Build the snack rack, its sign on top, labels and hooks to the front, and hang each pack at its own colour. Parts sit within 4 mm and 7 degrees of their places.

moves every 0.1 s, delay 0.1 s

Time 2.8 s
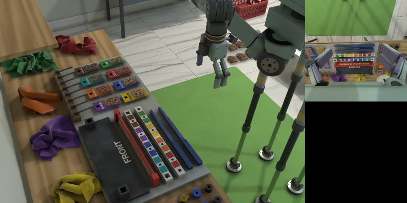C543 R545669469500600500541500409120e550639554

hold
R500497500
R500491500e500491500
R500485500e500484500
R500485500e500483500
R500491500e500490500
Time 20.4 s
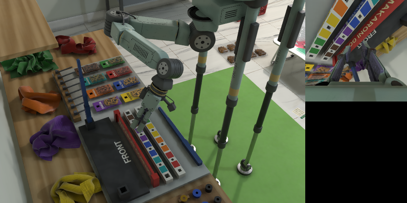C543 R487714455459589481468467411031e461660542

R546506491492515479500
R544507492492516479500
R541507493493516478500
R537506493493515478500
R534505494492515479500
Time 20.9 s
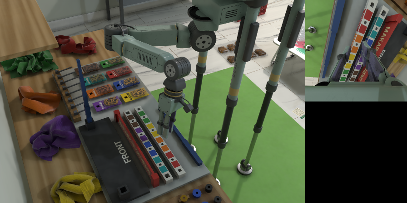C543 R511717450491597476432476431031e460671534

R532505495492515480500
R531506496493514480500
R525507496494512483500
R520509497496509487500e502528504
R512510498497505492500
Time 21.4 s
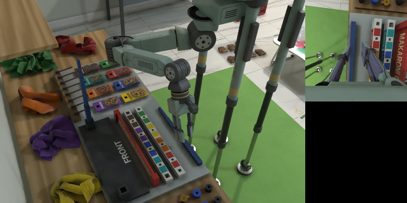C543 R527721448516591463412496453031e460686536

R505511499499502497500
R501509500
R499506500500500500500
hold
hold
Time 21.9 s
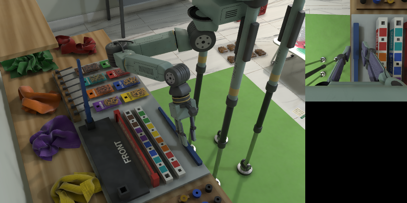C543 R529725447519590461410500456031e461693537

hold
R500504499
R500508499
R500513499
R499514499
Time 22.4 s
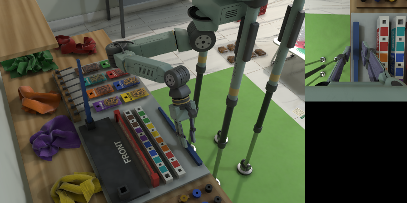C543 R529728447519590461410500456031e461694538

R500512500
R500508500500500500469
hold
R500500500
hold
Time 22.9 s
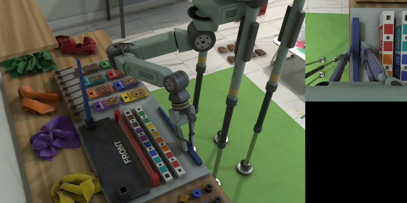C543 R529732447519590461410500456021e461697539

hold
hold
R500496500
R500492500
R499487499500499501500
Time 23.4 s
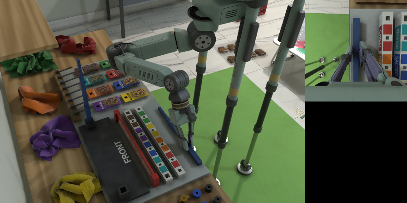C543 R529731447519590461410500456017e461697539

R497484498501498503500
R492482494503494508500
R488482489504490513500
R484481485505488517500
R480480483506486520500
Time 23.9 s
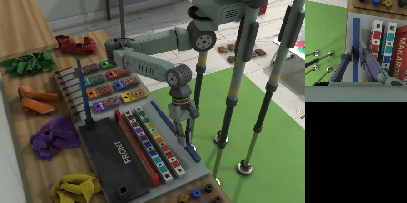C543 R525722443510594467417490446017e461686532

R479480481507485520500
R478481480507485520500
R476480479506486520500
R475479477506486520500e515472476
R475479476506486519500
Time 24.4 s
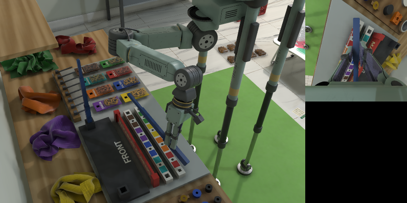C543 R513712432481596478443471423017e466665516

R474480475506486520500
R474481475506486520500
R475484475506486520500
R474486474506485520500
R475488473506485519500
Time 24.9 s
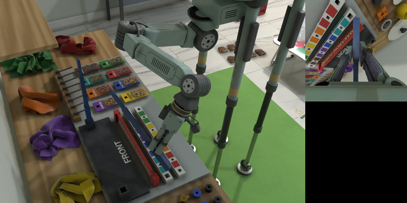C543 R499702418452586481478468408017e475652505

R476490474505486519500
R476491475505486520500
R477494476506485520500
R479497478506485520500e507498492
R480500481506485520500e501508494
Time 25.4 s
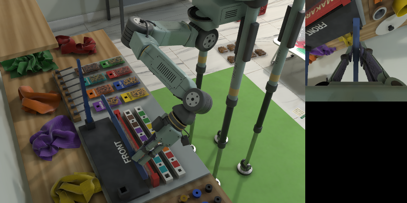C543 R486697405430567474514478403017e483645498

R482503483506485520500e498511496
R484506485506486519500
R488508488505488516500
R493510493503492510500
R497510498501496504500
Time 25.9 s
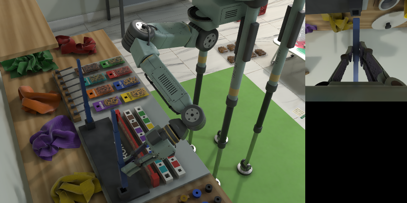C543 R477699396419545462542498409017e484648496

R499508499
R499505500
R500503500
hold
hold
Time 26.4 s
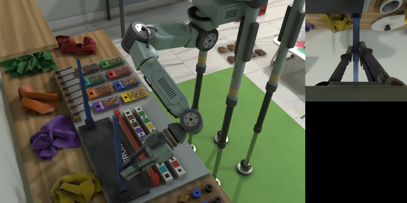C543 R476702396419543461544500410017e483649496

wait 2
R501502501
R501504501501499501500
R501506501
R501506500
R500505500
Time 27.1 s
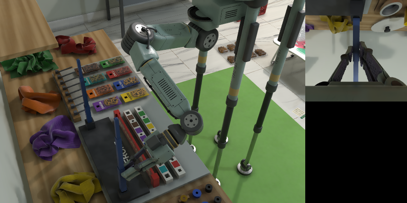C543 R477704396419543460544501410017e483650495

R500504500
hold
hold
hold
R500503500
R500508500
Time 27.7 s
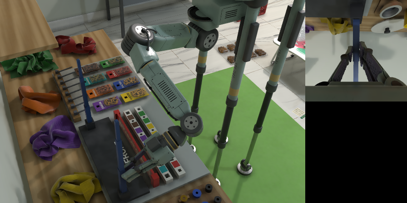C543 R477705396419543460544501410017e483651495

R500513500
R500514500
R500511500
R500508500500500500513
R500504500
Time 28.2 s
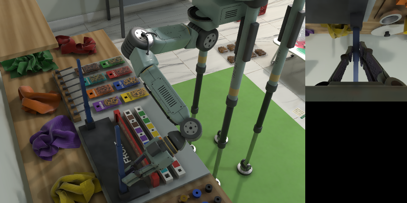C543 R477711396419543460544501410017e483654494

hold
hold
hold
hold
R503498502
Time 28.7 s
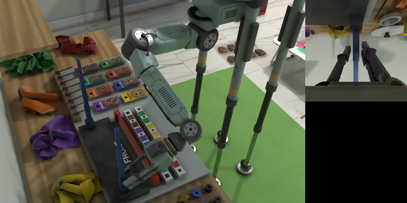C543 R477712396419543460544501410031e483654493

R507496504
R513493507500501499500
R518491510499502498506
R518492514498505494500
R515495518497508490500
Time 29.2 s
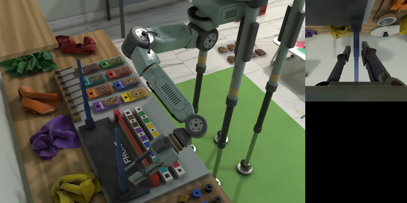C543 R482710399419544461543499410031e484652494

R511498522495512485500
R509500524494515482500e488510510
R508501524494516480500e487512511
R508502524493517479500
R508502525493517480500e487506515
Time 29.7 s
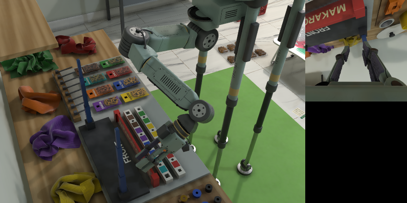C543 R489708411427563473520482404037e479654498

R508503524494516480500e489497518
R508503523493516480500e488499520
R508503524493517480500
R508505523494516479500
R508505523494516479500e485509525
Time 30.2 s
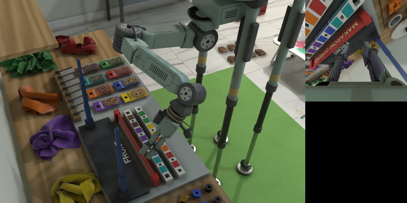C543 R493710424449584482480468407037e472657508

R508505523493516480500e486502530
R507505522493516480500e486508531
R505506521494516480500
R502507520494516479500
R498508518494516480500
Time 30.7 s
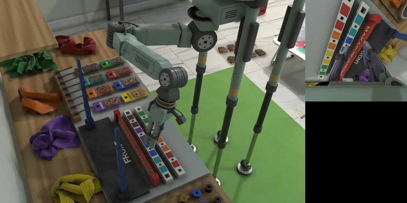C543 R497712437478596482442472423037e464663525

R494510516493517480500
R492511513493515480500
R490512512494514481500
R490513510495513484500
R492513507496510488500
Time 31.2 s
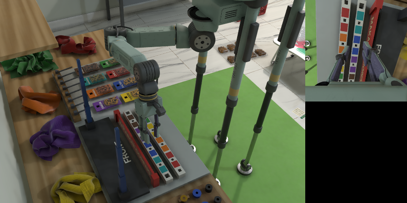C543 R494718445508595471416491447037e459680545

R495513503498505493500
R498512501499502497500
R499510501
R500507500
hold
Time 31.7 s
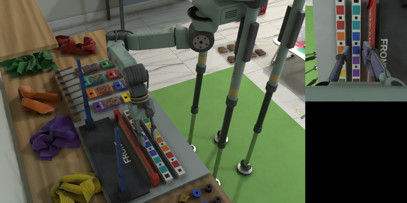C543 R492724447517593466410500456037e459689553

R500500500
hold
hold
R500504500
R500508500
R500513500
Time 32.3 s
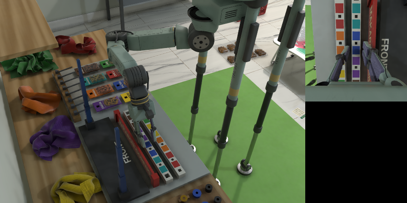C543 R492726447517593466410500456037e459689553

R500516500
R500514500
R500508500500500500463
hold
hold
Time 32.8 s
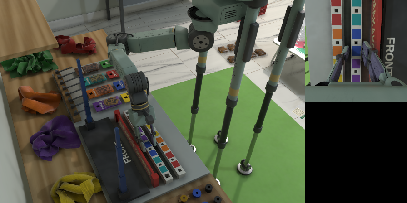C543 R492732447517593466410500456034e459693553

hold
hold
hold
R500496500
R500492500
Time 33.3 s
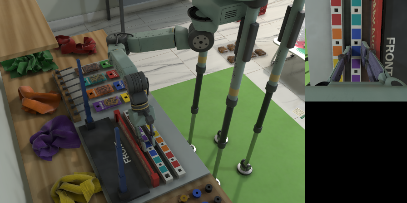C543 R492732447517593466410500456027e459693553

R500485500e499494498
R499477500e499491496
R497466499e498484495
R495458497e498477491
R493452496e498474491
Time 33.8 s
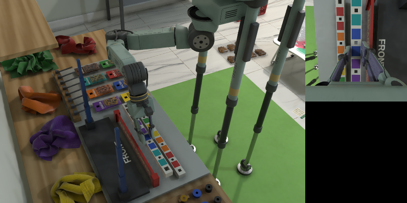C543 R491719447517593466410500456027e459688552

R491448495
R489446494
R487447493
R484447492
R482448491
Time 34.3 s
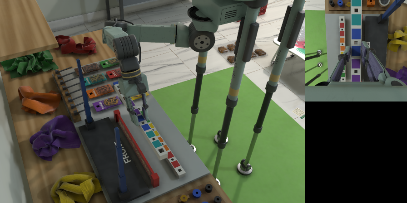C543 R485691443517593467410500456027e459672546

R480449490
R479452489
R477451489
R477452489
R476453488
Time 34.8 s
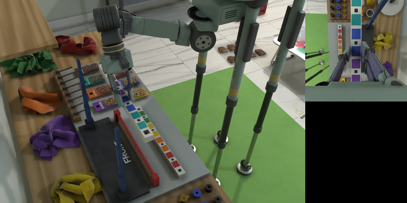C543 R473664438517593467410501456027e463655537

R476456488
R475463487
R473471487
R476486488
R480499490
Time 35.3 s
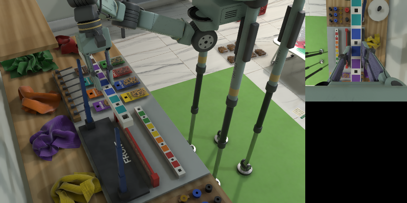C543 R460643431518593466410501456027e472640522

R487505493
R495505497
hold
hold
hold
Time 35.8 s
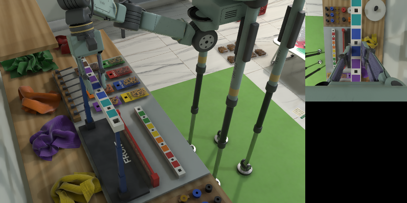C543 R456645429517593466410500456027e474640518

R500501501
R500503501
R499507501
R499513501
R500521501
R500528501
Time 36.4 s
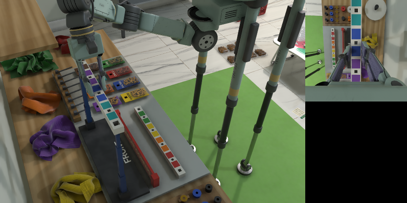C543 R455648429516593466410500456027e472642520

R499529500
R500527500e490521509
R501520500
R500512501
R500505501
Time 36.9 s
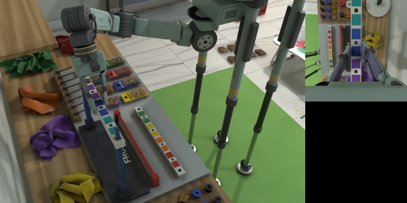C543 R456663429517593466410500456027e466652525

R500501500
hold
hold
hold
R500502500
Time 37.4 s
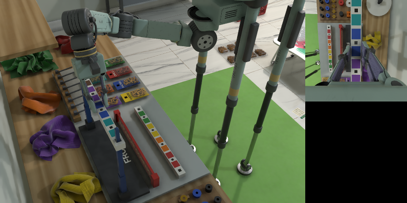C543 R455664429517593466410500456027e466653525

R500504499
R500506499
R500505499
R500504500
R500502501
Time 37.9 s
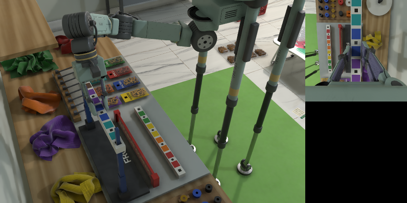C543 R455667429517593466410500456027e466654526

hold
R500500500
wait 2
R499505500
R498512499
R496521499
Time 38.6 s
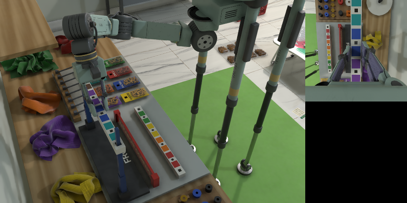C543 R455668429517593466410500456027e465655526

R496527499
R498531499
R500533500
R501532501
R502530501
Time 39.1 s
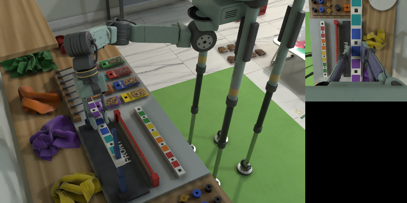C543 R454683428517593466410500456027e462664529

R502527501
R502523501
R501516501
R501511501
R501506501
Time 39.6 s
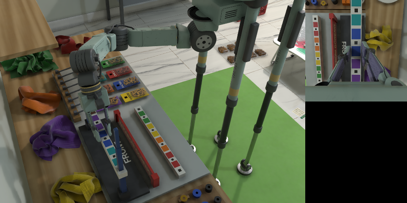C543 R455697429517593466410500456027e460671533

R501504500500500500514
hold
hold
hold
hold
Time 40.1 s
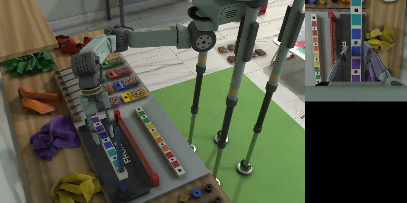C543 R455699429517593466410500456042e460673533

hold
R500497500
R500494500
R500489501
R499484502500501500486
R499480507500505500500
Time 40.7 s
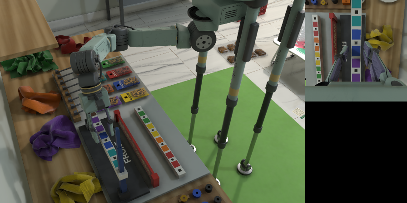C543 R455696429517593466410500456042e460671533

R498478513500510500500
R497479520500514500500
R496481525499517500500e497495527
R495486530499518500500
R495493533500518500500
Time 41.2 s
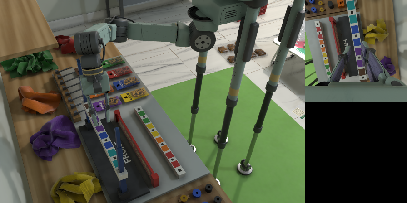C543 R454685437509592463403500476027e460666542

R495500537500519500500
R496506540500519500500
R496512542500517499500
R496517544500517499500
R496519545501518500500
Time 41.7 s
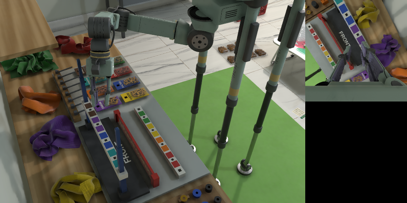C543 R452686458495592461401499511028e460667565

R495519545501518500500
R493518541500518499500
R490519537500518499500e512511533
R486519528500518500500e509511522
R481519520500518500500
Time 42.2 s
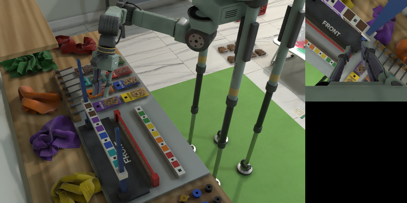C543 R448696482482592464410500544027e466673588

R476518513501518500500
R473518508501518500500
R471518502500518500500
R468519500500519500500
R468519499500518500500
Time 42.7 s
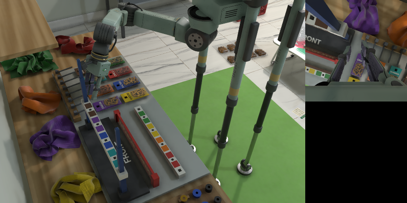C543 R435707488471592473431500572028e468676590

R470517499499517501500
R475517499499515501500
R481516499500511501500
R489514499500506500500
R496512499500502500500
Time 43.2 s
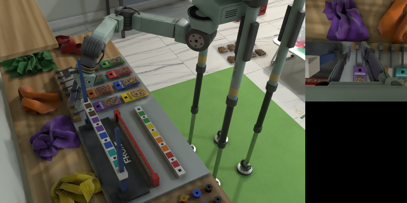C543 R420717488465592482454500589028e465678585

R499509500
R500505500
R500502501
hold
R500500500
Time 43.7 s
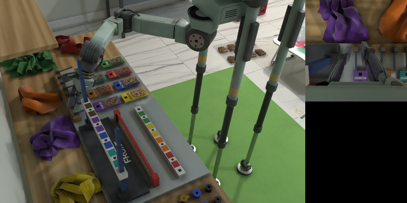C543 R419721488464592482456500590027e465680584

hold
hold
R501503500500500501500
R501507500499500501500
R501512500
R500514500
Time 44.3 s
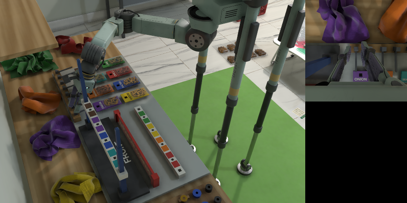C543 R419723488463591481456501590027e465681585

R500512500
R500507500500500501472
hold
hold
hold
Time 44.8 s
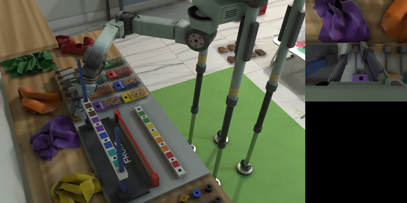C543 R419727488463591481456500590019e465683586

hold
hold
R500497500
R500493500
R502488500
